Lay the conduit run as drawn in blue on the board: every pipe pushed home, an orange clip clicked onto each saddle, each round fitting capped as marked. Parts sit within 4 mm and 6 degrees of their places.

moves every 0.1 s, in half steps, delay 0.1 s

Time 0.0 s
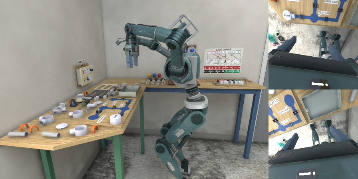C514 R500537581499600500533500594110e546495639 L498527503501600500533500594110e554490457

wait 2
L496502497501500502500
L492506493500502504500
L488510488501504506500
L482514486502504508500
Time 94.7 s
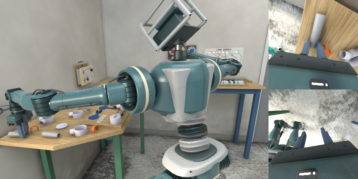C514 R586568536496600503562500578043e654533506 L359600433499600499508501600023e421542388

R407500470500486500461e445466556 L525422523500476500500
R395500467499486498500 L548436543499456498500
R392498466499484498500 L567458561499436498500
R392500466499484498500 L577480571499426498500e499492503
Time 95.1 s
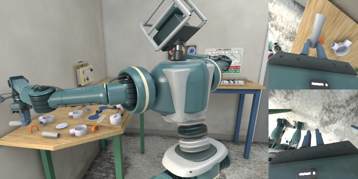C514 R567568529497600503554500584007e639526520 L366586440499600499483501599023e421539387

R391500464500484500500 L581492574499422498500
R393500463498484501500 L578500573499422498500
R394500465498484501500e392472535 L580502572499422498500
R394500465500484500500e388472526 L581502574500422500500
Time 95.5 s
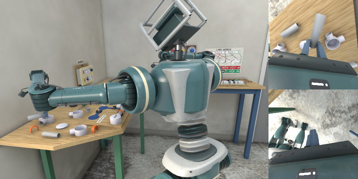C514 R544568521497600501543500590000e617519530 L383584455500600498433501574023e420539391

R392498466500484500500e386476518 L581500574502420499500
R392500466498484501500e385484510 L578500573502420499500
R394500465499484498500e385488501 L579500575500420500500
R391502464500484500500e385492492 L581500574500422500500
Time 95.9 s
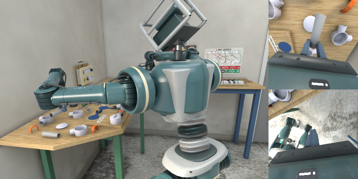C514 R520568514498600500532500595000e591515532 L401584471500600499403500525023e420540400

R394508465500484500500 L578500573500422500500
R399526467500484500500 L579500575502420499500
R413550473500486500500 L579500575500420500500
R446578484500492500500 L578500573500422500500
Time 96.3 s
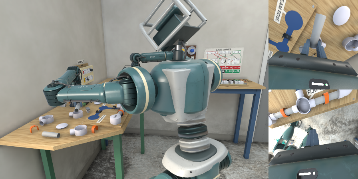C514 R498572506499600500521500598000e568517528 L419584487501600500405501467023e422541414

R477598494 L580500572501424502500
R494596501 L581500574501422502500
R499582503e498538505 L581500574501420502500
R501560502e499522503 L578504573500422500500
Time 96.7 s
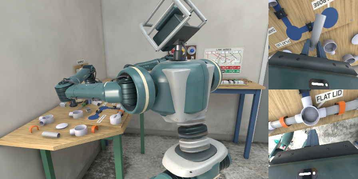C514 R493591505500600500519500598000e564527528 L436584503499600501438500421023e428542430

R503542501 L574514569500426500500
R503522501 L549536545500450500500
R500508500 L524556522501476502500
L505554506502490499500
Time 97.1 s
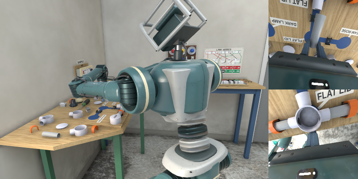C514 R493599505499600500519500598000e564529528 L449590515499600500478500403023e435545441

L501540502
L499522498500500500500
hold
hold
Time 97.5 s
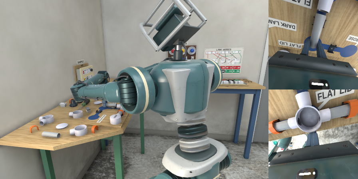C514 R493598505499600500519500598000e563529528 L450597515499600501480501402023e435548440

hold
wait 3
R497500499 L502506499
L504512498
R496500500 L507510496
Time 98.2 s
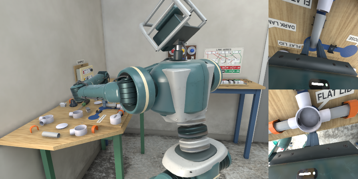C514 R493598505499600500519500598000e563529528 L450598515499600501480501402023e435548440

R496500500 L510504497
R496500500 L512500497
R496500502 L514500497
R494500501 L518500496
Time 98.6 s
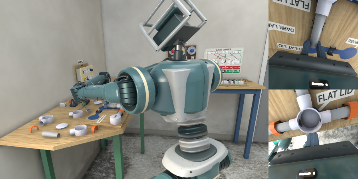C514 R492598505499600500519500598000e562530528 L452598514499600501480501402023e435549440

R490500503 L522500496
L522502496
R490500503 L519502497
hold
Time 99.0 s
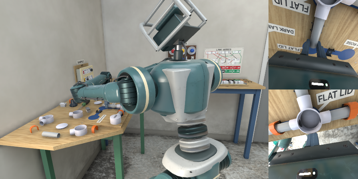C514 R492598505500600500519500598000e562530528 L453598514497600501481501402023e435549440

hold
R487500502 L526504498
R484500503 L534504497
R482500504 L538504495
R479500503 L538504495
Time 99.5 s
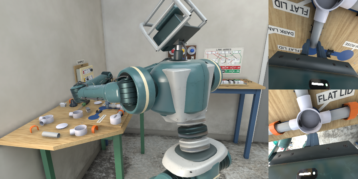C514 R492598505501600500519500598000e562530528 L456598513497600501481501402023e435549440

R478500504 L534504497
R473500504 L538504497
R471500505 L540504496
hold
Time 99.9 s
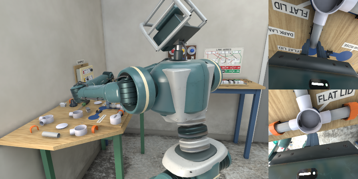C514 R492598505502600500519500598000e561530527 L456598513495600502482501402023e435549440

hold
hold
hold
R481500503 L527502500
R489500501 L515502504
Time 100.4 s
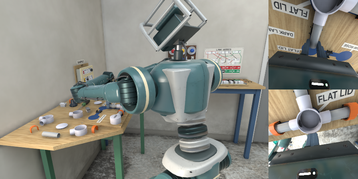C514 R492598505502600500519500598000e561530527 L456598513495600502482501402023e435549440

R496500500 L508502503
R502500499 L504500503
L501498502
R502500499 L501498502499500498513
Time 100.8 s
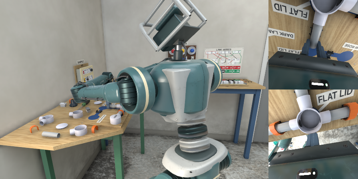C514 R492598505499600500519500598000e562530528 L456598513499600501480501402023e435549440

R504500500
R506500499
hold
hold
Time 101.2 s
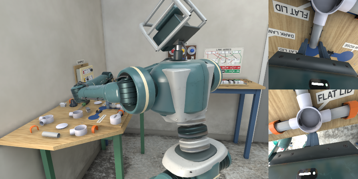C514 R493598505499600500519500598000e563529528 L456598513499600501480500402036e435549440

hold
L500484500
L497466499
L491448495500504500500
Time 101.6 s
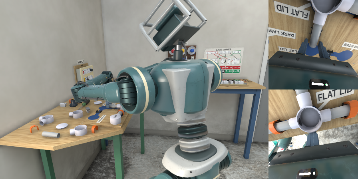C514 R493598505499600500519500598000e563529528 L456595513499600501480500402036e435548440

L478444486498512501500
L448454470498528501500
L417472454496542500509
L404488445496548500500
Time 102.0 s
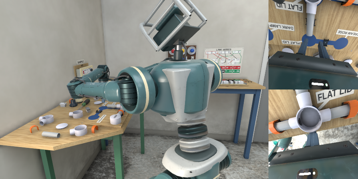C514 R493598505499600500519500598000e563529528 L445585507498600499462498408038e431543435

L401496444496550502500
L403502443496550502500
L404504445495550503500
L401504444495550504500
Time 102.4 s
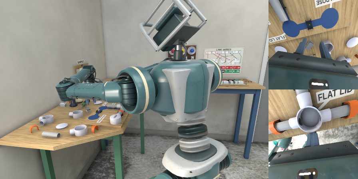C514 R493598504499600500519500598000e563529528 L424585495496600497431495428045e425541422

L399504445497550504500
L401504444497552504500
L401504444497552504500
L402504445498550505500
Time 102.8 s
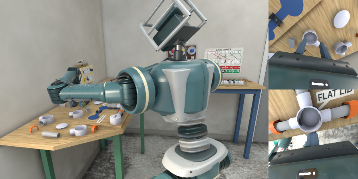C514 R493598505499600500519500598000e563529528 L403586483492600497409491459045e422540411

L402504445498550505500
L402504445500552504500
L402504445500552504500
L406502448500548504500
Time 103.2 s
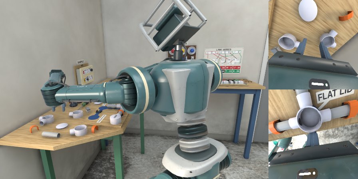C514 R493598505499600500519500598000e563529528 L381587472488599500401488495045e421540404

L413502454500546504500
L434502465500534504500
L458502478500522504500
L480500490499512503500
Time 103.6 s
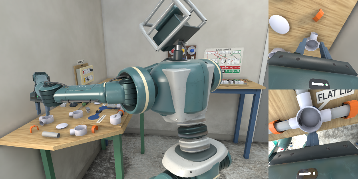C514 R493598505499600500519500598000e563529528 L366587464486599503403486520045e420539403

hold
hold
hold
hold
hold
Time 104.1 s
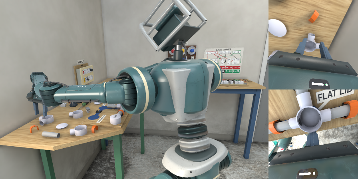C514 R493598505499600500519500598000e563529528 L366587463486599502404485522045e420539403

hold
L500514500
L500532500
L500552500
L501560502
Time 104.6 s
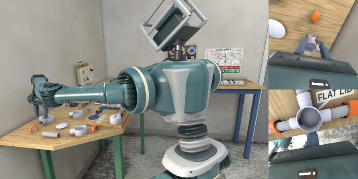C514 R493598504499600500519500598000e563529528 L366594463486599502403485522045e420542403

L501550502
L500534500
L500516500
hold
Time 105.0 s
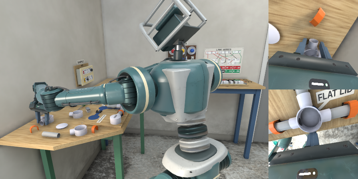C514 R493598504499600500519500598000e563529528 L366602464486599503403485522045e421544403

L500500500
L500500500502500499460
L500500500502500499460
L499500498500500500461
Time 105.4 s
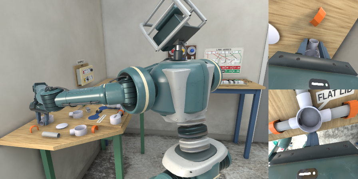C514 R493598505499600500519500598000e563529528 L366602464486599503403486522030e421545403

hold
hold
L500500500
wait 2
L500482500
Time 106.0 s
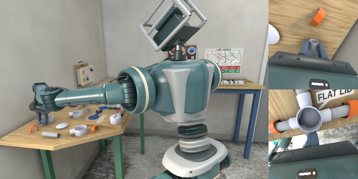C514 R493598505499600500519500598000e563529528 L366602464486599503403486522029e421545403

L501462502500498500500
R500500500 L513436509500492500500
L529420519500484500500e499466498
L554432534500470500500e500472504
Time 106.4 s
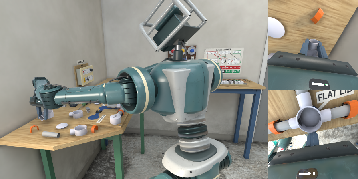C514 R493598505499600500519500598000e563530528 L369589466485599502402485516029e420540402

L576460545499458498500e501484515
L587482555499452498500
L591494558500450500500
L592498557500450500500
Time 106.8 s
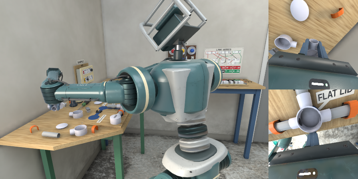C514 R493598505499600500519500598000e563529528 L386583476485599498403485483029e421538407

L592500555499448498500
L592500557501448497500
L592500557500448500500
L592500557500448500500
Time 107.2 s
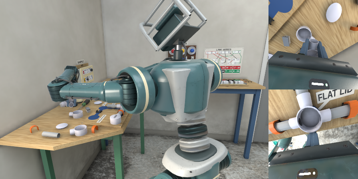C514 R493598505499600500519500598000e563529528 L407583488488599493416486447029e423539418

L592500557500450500500
L592502557500450500500
L593502559500448500500e529486564
L592500557502448499500e532484560
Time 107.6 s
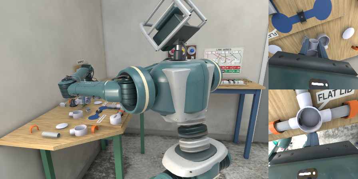C514 R493598505499600500519500598000e563530528 L427584501491599489441486420029e429538432

L591500558502448499500
L592508557500450500500
L584520554500452500500
L555540535500468500500
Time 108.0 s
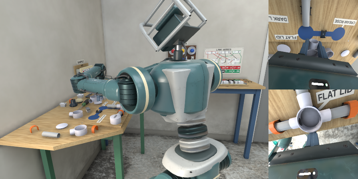C514 R493598505499600500519500598000e563530528 L447586513496599487474486404029e438539445

L522558514
L503556501
L498542501
L498522501
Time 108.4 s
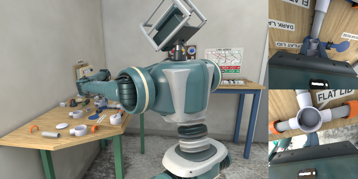C514 R493598504499600500519500598000e563530528 L449596515497599487479486403029e440544447

hold
hold
hold
L500500500501498502500
hold
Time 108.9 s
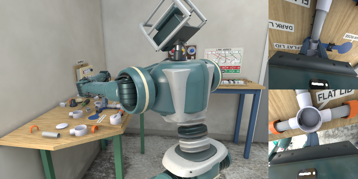C514 R493598505499600500519500598000e563530528 L449597515497599487479487403029e440544447

L500500500500500500500
hold
hold
L499504498
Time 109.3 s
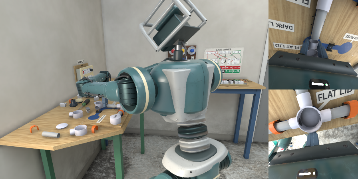C514 R493598505499600500519500598000e563530528 L449597515497599487480487403029e440544447

L501508497
R498500501 L504508498
R496500502 L508504498
R496500500 L512500497
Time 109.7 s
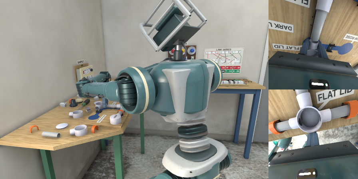C514 R492598505499600500519500598000e563530528 L450599514496599487480487403029e439545446

L515500495
R494500501 L521500497
R488500503 L525500497
L523500498
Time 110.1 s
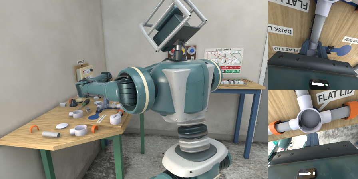C514 R492598505500600500519500598000e562530528 L453599513496599487481487403029e439545446

hold
hold
hold
L519500497
L525500497
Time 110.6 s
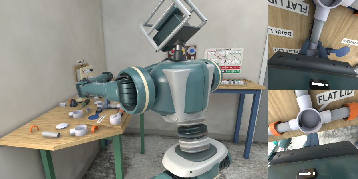C514 R492598505500600500519500598000e562530528 L454599513495599487481487403029e439545446

R487500502 L530500497
R486500503 L528500498
R482500504 L530500497
R480500505 L532500498
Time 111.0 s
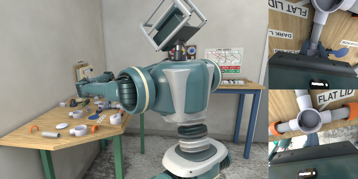C514 R492598505501600500519500598000e561530527 L455598513494599488481487403029e439546446

R479500503500500504500 L532500498
hold
hold
R486500503 L520500499
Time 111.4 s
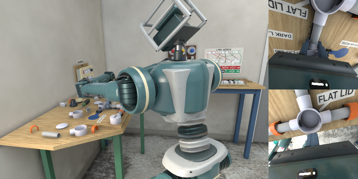C514 R492598505501600500518500598000e561530527 L456598512493599488481487403029e439546446

R494500501 L510500502
R498500501 L505500502
R503500501 L501500502
hold
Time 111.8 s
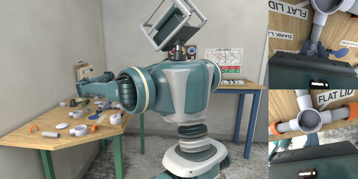C514 R492598505499600500519500598000e562530528 L456598513496599488480487403029e439546446

R504500500 L501502502499502498513
hold
R504500498
hold
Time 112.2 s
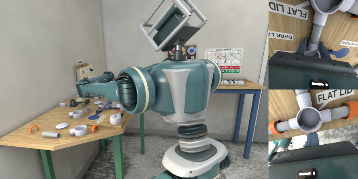C514 R492598505499600500519500598000e563530528 L456599513496599487479487403042e439546446

hold
hold
R500486500 L500484500
R500470500 L500468500
R503456501 L500454500
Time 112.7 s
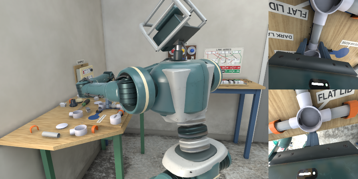C514 R493596504499600500519500598000e563528528 L456596513496599487479487403042e439544446

R508448503 L496448495
R537448511500504500500 L470450479502504499500e476460474
R567452523500510500500 L444460458502508499511e459464449
R587462529501514502500 L425476443504512498500e451482432
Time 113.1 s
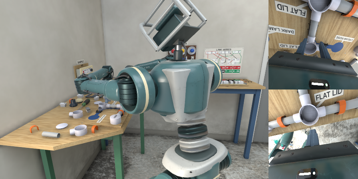C514 R498586506499600500521500598000e572522530 L451586510496599488477488403042e435537441

R595474531501514502500 L418490438504514498500e453496427
R598480532500514500500 L413496436504512498500e459498424
R598484532500514500500 L414500437502512499500
R599484534500514500500 L413502436502512499500
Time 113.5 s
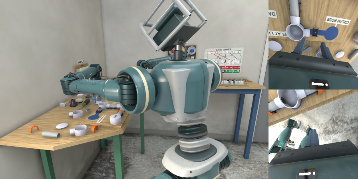C514 R518580513497600501531500595000e595520533 L434584497496600491468490406053e426537425

R599484534500516500500 L415502435504514498500
R600484531500516500500e610502480 L416500437504514498500
R598484532500514500500e608504471 L416500437502512499500
R599484534500514500500e605512464 L416500437502512499500
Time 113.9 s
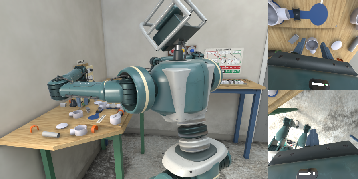C514 R540576520496600501542501591000e619522529 L415584483497600493459493409053e421537410

R599484534500514500500e600518458 L416500437504512498500
R600482531500514500500 L413500436504512498500
R598482532502514499500 L416500437504514498500
R598484532503514501500 L416502437502514499500
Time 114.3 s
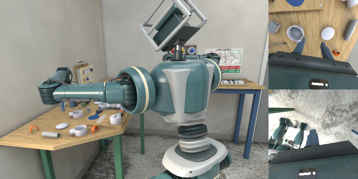C514 R561572527495600502551501586000e640527519 L396584469498600496451495413053e420537398

R598484532500514500500 L416502437503512501500
R594484532500514500500 L416500437504512500500
R584484530502514499500 L416500437504514498500
R562488521502510499500 L419504439502514499500
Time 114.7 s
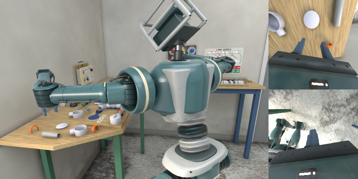C514 R582569534495600503560501580000e654533507 L378584456498600499442498418053e420537393

R540494514500506500500 L426508445502512499500
R519498506 L451516464
L476520483500504500500
L491514495
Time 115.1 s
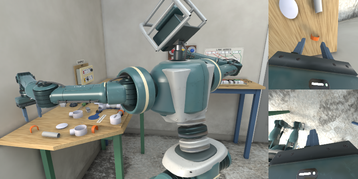C514 R589568537495600503563501578000e657535503 L365587446500600499437499422053e420538395

R500500500
L501500502501500502500
hold
hold
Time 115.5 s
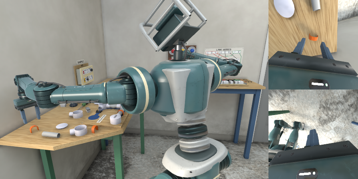C514 R589568537495600503563500578000e657535503 L364588446499600500436499423053e420538394

hold
hold
L500514500
L500530500
L500548500499498498500
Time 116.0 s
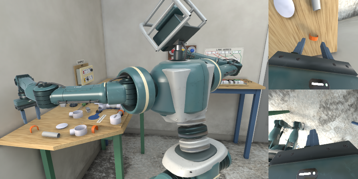C514 R589568537495600503563500578000e657535503 L364590446499600500436499423053e420539394

L500556500
L500548500
L500532500
L501516502
